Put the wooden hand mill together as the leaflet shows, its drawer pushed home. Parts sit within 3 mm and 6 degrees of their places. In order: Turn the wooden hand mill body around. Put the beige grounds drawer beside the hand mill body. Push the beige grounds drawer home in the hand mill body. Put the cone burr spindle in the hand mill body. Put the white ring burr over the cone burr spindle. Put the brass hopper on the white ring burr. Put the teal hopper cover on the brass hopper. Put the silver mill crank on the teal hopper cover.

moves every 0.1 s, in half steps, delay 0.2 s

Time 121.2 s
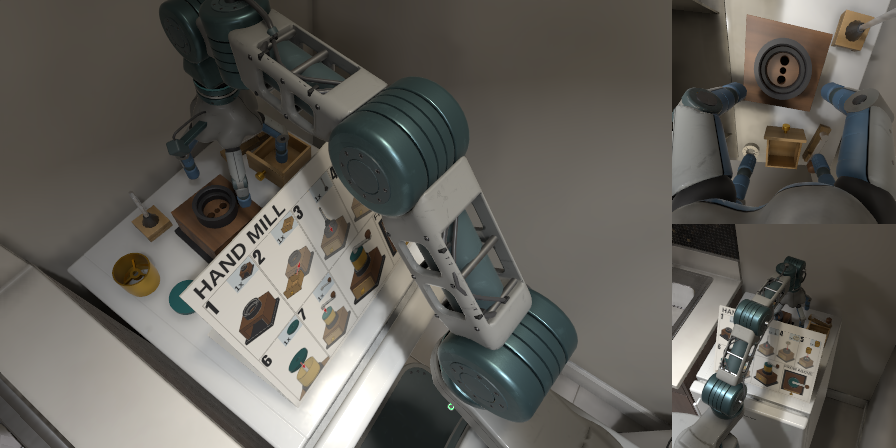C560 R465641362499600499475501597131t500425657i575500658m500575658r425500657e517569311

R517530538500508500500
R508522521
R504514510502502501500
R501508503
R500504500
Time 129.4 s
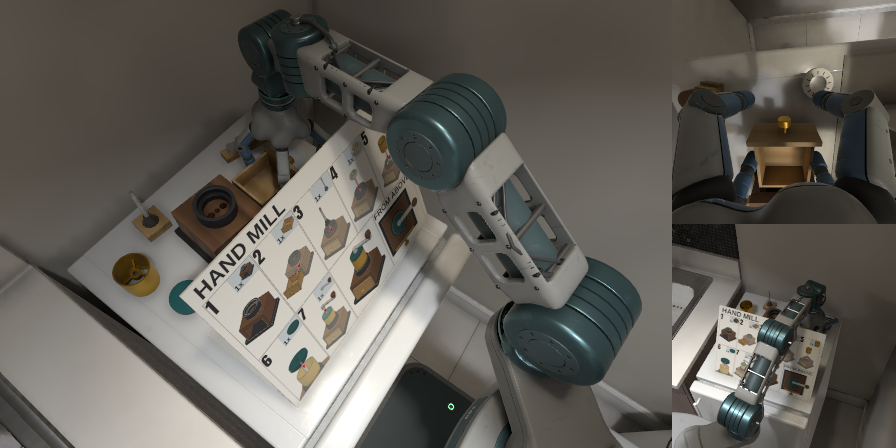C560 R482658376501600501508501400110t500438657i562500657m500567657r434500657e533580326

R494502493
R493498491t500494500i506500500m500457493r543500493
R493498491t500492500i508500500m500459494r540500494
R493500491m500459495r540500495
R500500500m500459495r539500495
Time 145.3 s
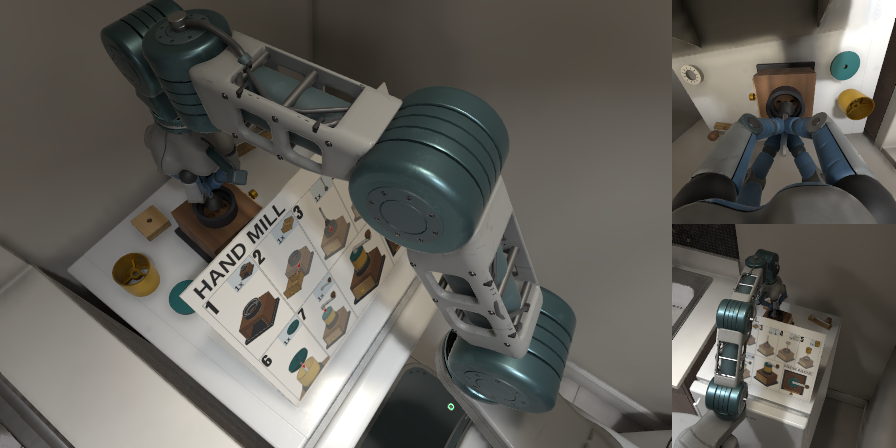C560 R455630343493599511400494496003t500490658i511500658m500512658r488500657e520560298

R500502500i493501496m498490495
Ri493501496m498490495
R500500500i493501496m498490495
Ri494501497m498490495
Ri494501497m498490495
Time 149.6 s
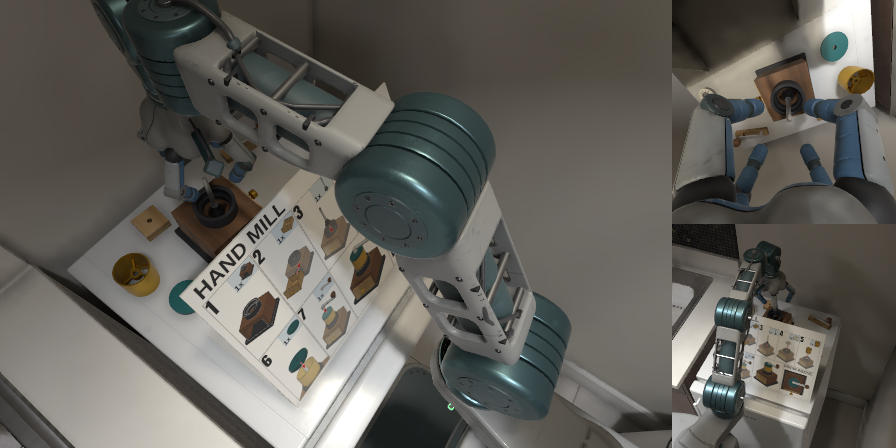C560 R457620346495599510405492531076t500452657i548500657m500548658r452500658e518561298

R536508548497536501500
R535512545497534501500
R539516547497534503500
R537518546497536503500e534512543
R536520544497536503500
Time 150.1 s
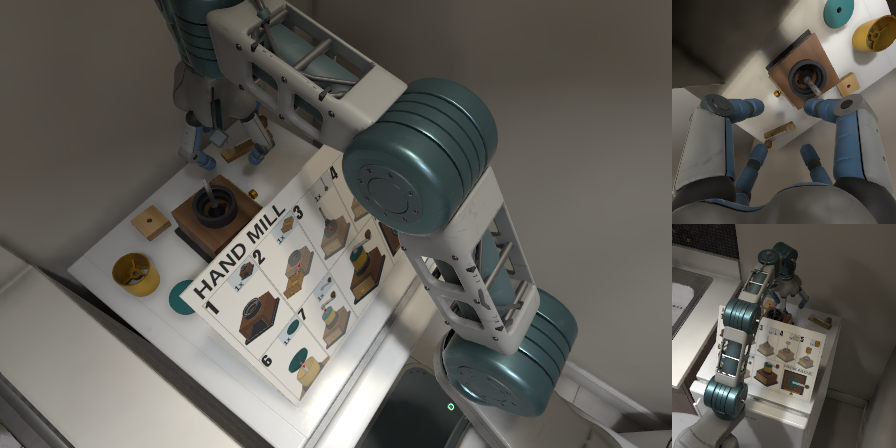C560 R466621358496600509419492558077t500452657i548500657m500548658r452500658e520563304

R535522541497534503500
R536526539497534503500
R536528539497534503500
R536530539497534501500
R536532537497536501500
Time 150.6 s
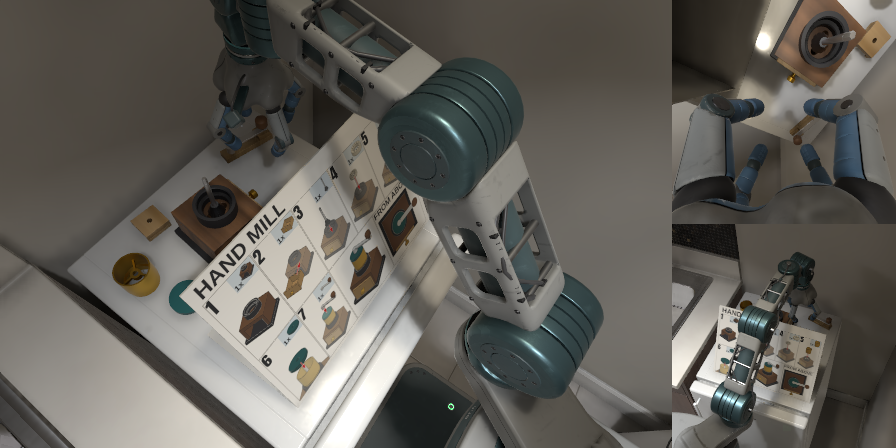C560 R476627369497600507442493581077t500452657i548500657m500548658r452500658e529565314

R534534536497536501500
R534536532497534501500
R533538529497534501500
R534540528497536501500
R532544527497536501500
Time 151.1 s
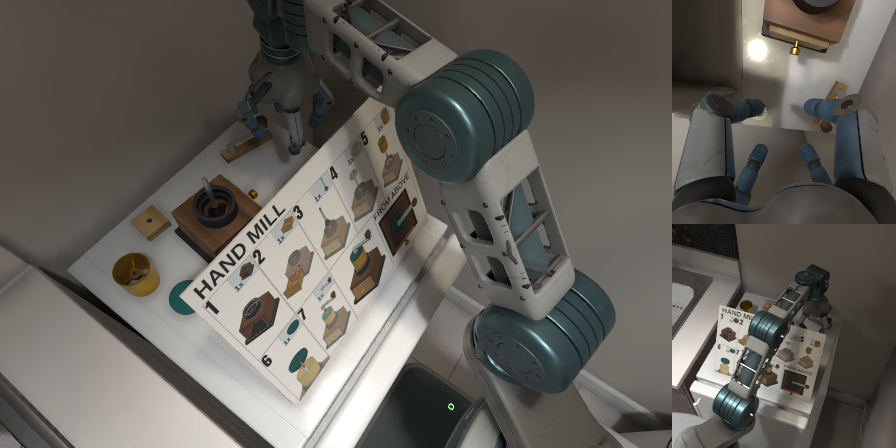C560 R485637379498600505472495596077t500452657i548500657m500548658r452500658e533568321

R530548521497534501500
R525548517499534502500
R524548510499536502500
R521544507497534501500
R514534504497528501500
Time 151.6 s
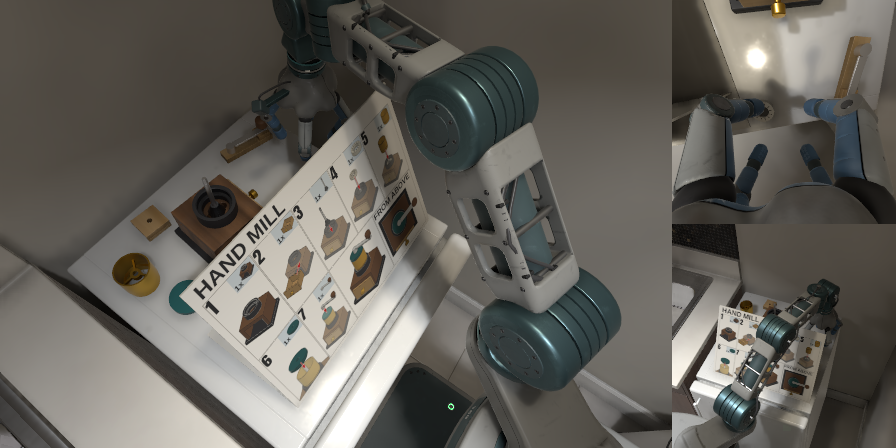C560 R494649385499600503505497600077t500452657i548500657m500548658r452500658e536571326

R506522501498520499500
R503512499500512500500
R501506498
R503502499
hold
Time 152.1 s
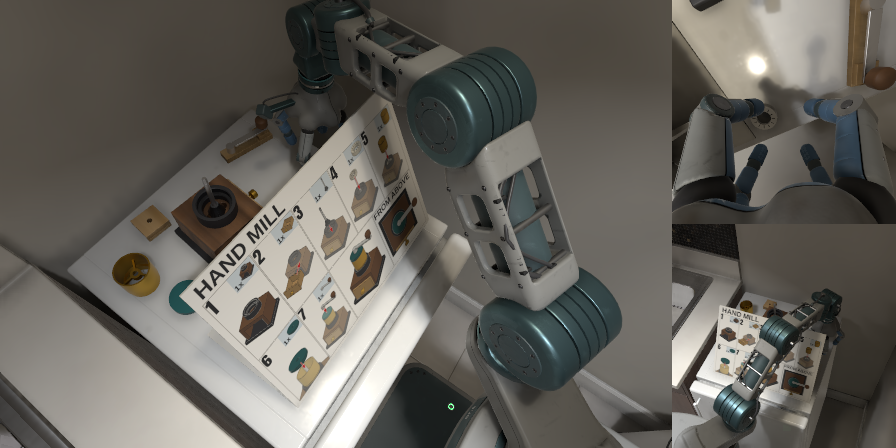C560 R497657386499600502528499596077t500452657i548500657m500548658r452500658e537572328

hold
R501510498
R503522497
R503532497500498500500
R503534499
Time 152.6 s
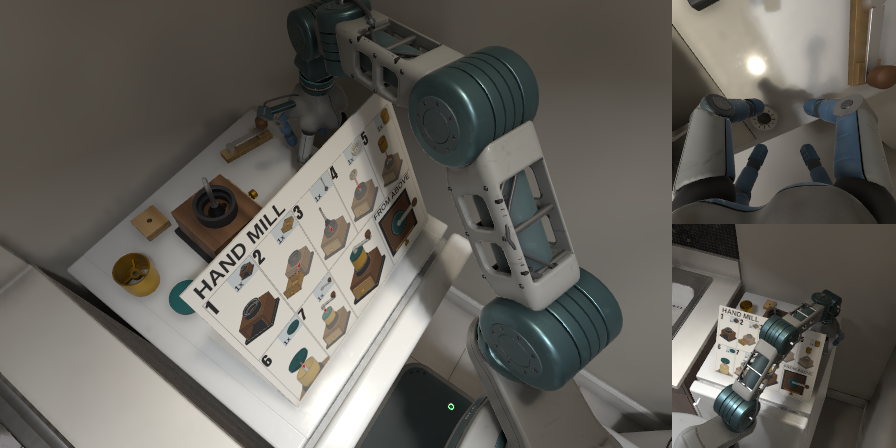C560 R497658385499600502528499596077t500452657i548500657m500548658r452500658e537572328

R502530501
R500524500t500506500i494500500m500494500r506500500
R501516498t500512500i488500500m500488500r512500500
R500510500t500512500i488500500m500488500r512500500
Rt500501499i497500499m500497499r504500499
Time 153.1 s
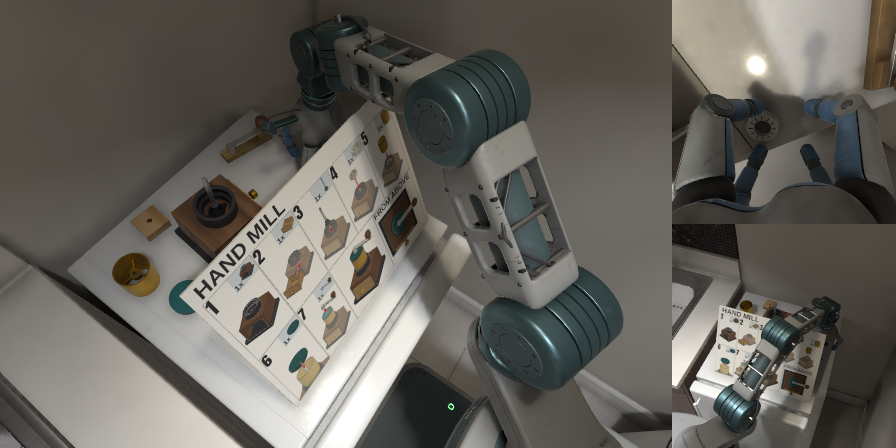C560 R498666385499600502527499596074t500453657i547500657m500547658r453500658e537574329

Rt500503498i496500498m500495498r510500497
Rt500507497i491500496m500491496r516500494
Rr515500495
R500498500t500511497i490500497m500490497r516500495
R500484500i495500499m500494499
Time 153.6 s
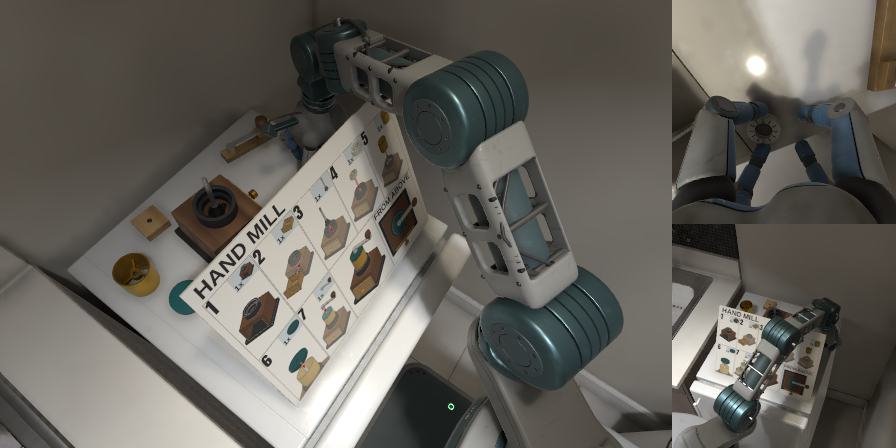C560 R498667385499600502527499596056t500459657i535500655m500534656r459500657e536575329

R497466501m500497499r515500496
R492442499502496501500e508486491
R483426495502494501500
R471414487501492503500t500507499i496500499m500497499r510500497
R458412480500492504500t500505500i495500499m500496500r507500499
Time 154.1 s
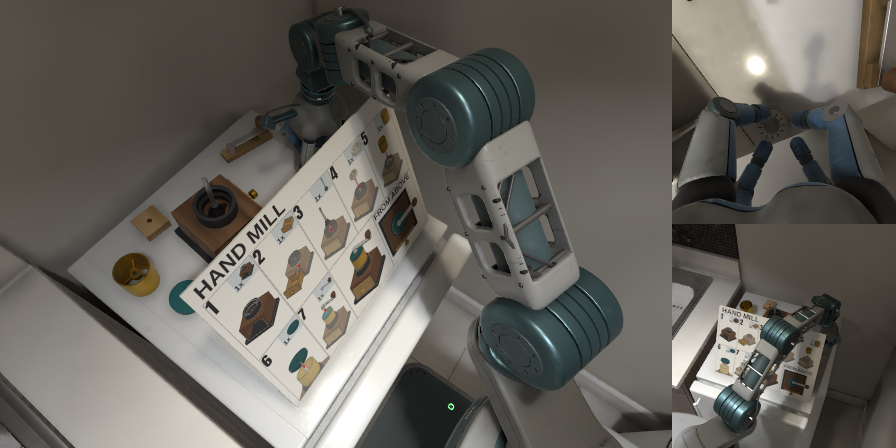C560 R497660385499600502526498596040t500466655i526500653m500525653r468500655e538572328

R463432480501492503500t500494503i507500504m500507504r493500504
R483468488t500493504i512500505m500512505r488500505
hold
hold
R511512505500502500500t500493500i509500501m500509501r491500501
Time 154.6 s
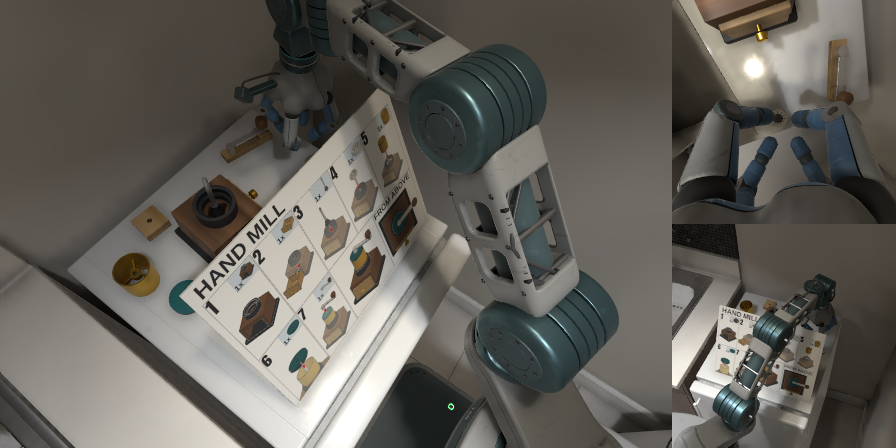C560 R489642381496600504520497598043t500467657i529500656m500529656r471500656e536568323

R522526509498506499500
R532546512496514498500r494500500
R532558512496518498500
R524556506499516497500
R514544504499512497500
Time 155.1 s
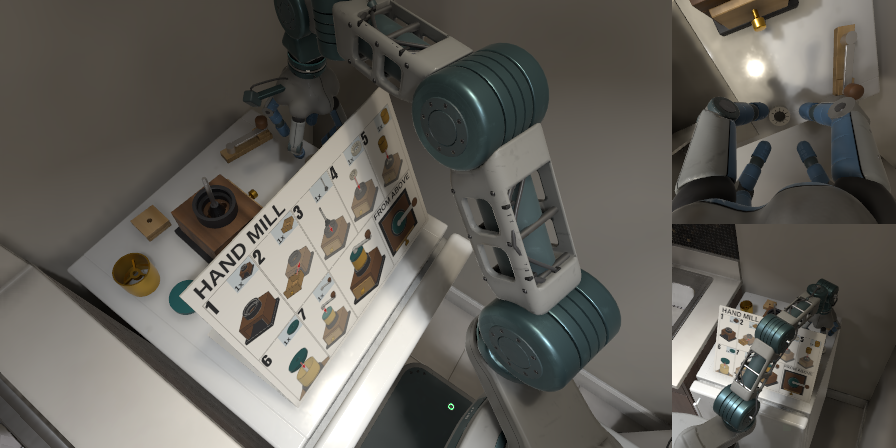C560 R493648383497600502525499597063t500459658i541500658m500541658r459500658e538569325

R506528501
R502516501500502500500
R502508501
R500506500
hold
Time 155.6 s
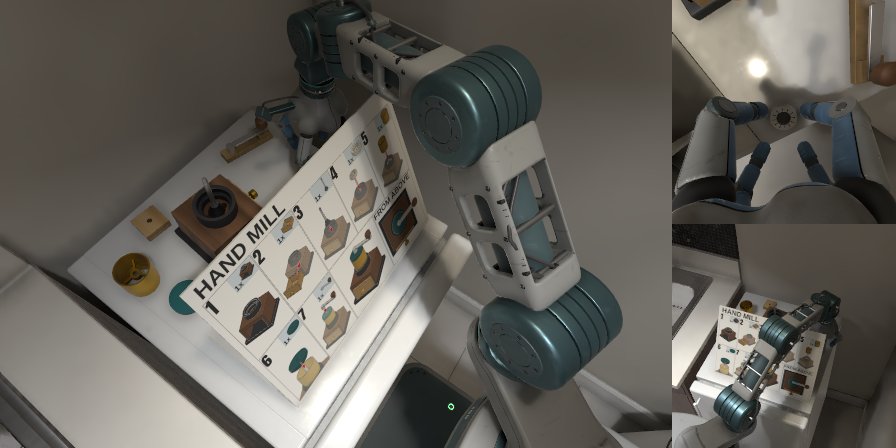C560 R497658384499600501534499594064t500459658i541500658m500541658r459500657e538571327

hold
hold
R500510500
R500522500500502500500
R498530499498502499500
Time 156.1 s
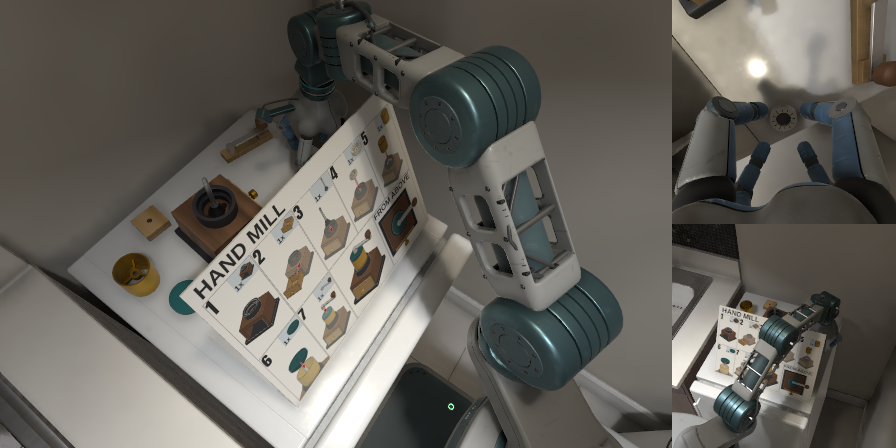C560 R497659384498600501534499594064t500459658i541500658m500541658r459500657e538572327

R498534499
R498530499
R500524500501500498500t500506500i493500500m500493500r506500500
R500512500t500512500i487500500m500487500r512500500
R500506500500500500500t500512500i487500500m500487500r512500500
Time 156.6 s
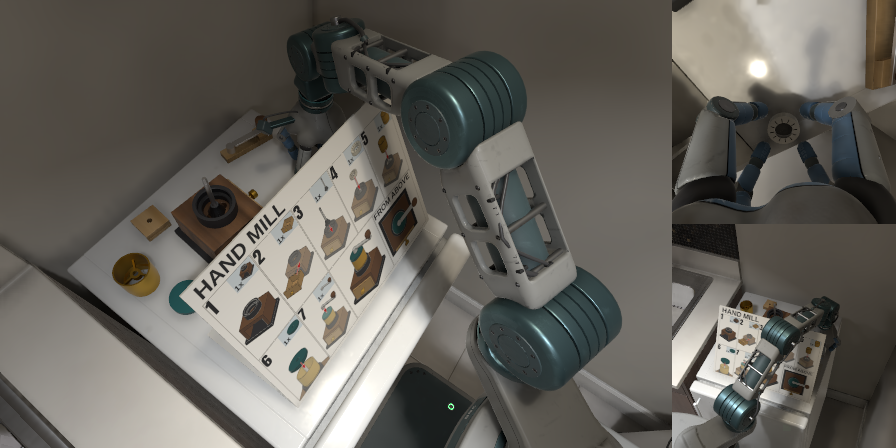C560 R497667384499600500535500594064t500459658i541500658m500541658r459500657e536575329

Rt500502499i496500499m500496499r503500499
Rt500504498i492500497m500492497r507500497
Rt500505498i492500497m500492497r508500497
hold
R500500500
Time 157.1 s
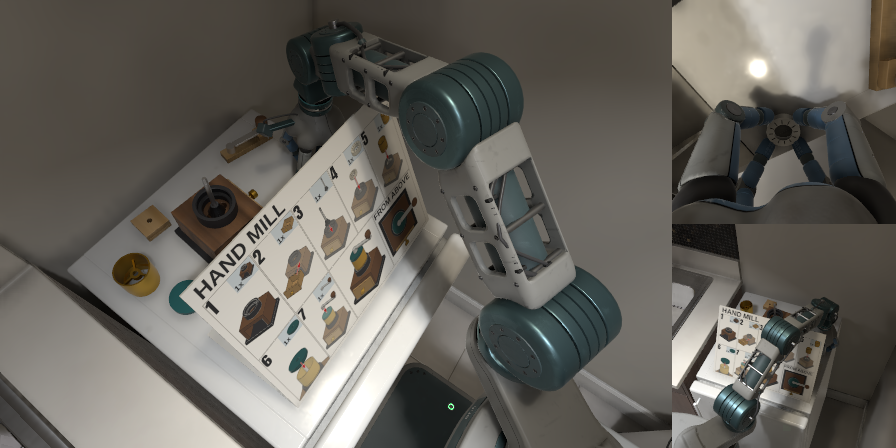C560 R497668384499600500535500594041t500470657i529500657m500529657r469500656e535575329

R500490500
R498474499
R494454498502498501500
R490440498501494503500
R480424491501490503500
R470412483503488503500
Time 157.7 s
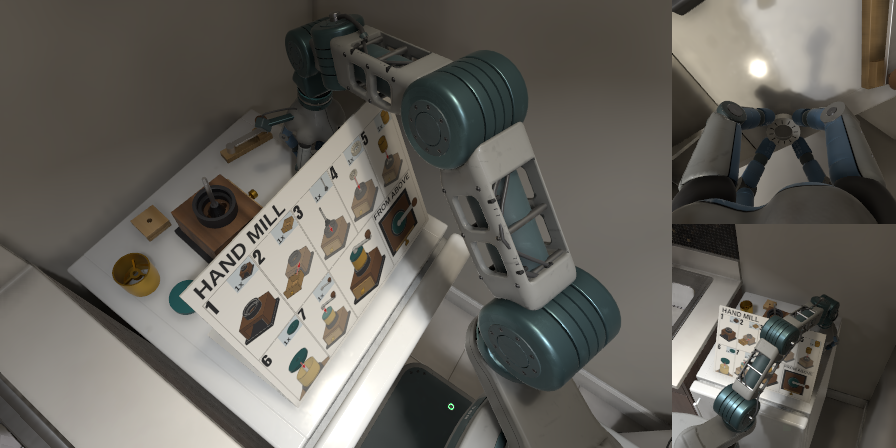C560 R496663384499600501534499594040t500470657i528500657m500529657r470500657e536573328

R459410469503488503500
R455414463503488503500
R451422457501488503500
R447428451501488503500
R444438443503488503500e486488472
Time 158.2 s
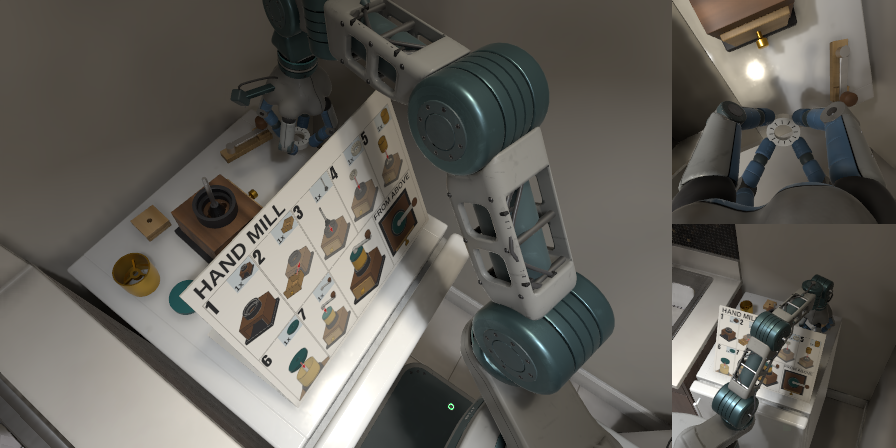C560 R486638377495600503523498597040t500470657i528500657m500529657r470500657e535565319

R441444440503486503500
R439452435503486503500
R437462429503488503500
R436474425503488503500
R440484427501488503500
